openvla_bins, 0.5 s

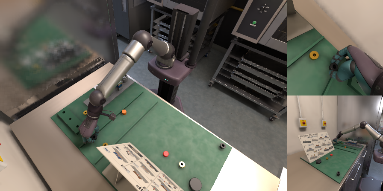R -260 221 805, -2 61 79, -52 67 -53, 22, tips 14 25 125, 24 61 126, 7 63 125, -10 40 66, -21 39 60. Base. Camera 817, 2 -61 -79

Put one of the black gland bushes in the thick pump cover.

135 66 113 130 106 99 15 128 130 128 128 128 128 127 126 127 128 127 125 128 128 125 128 128 128
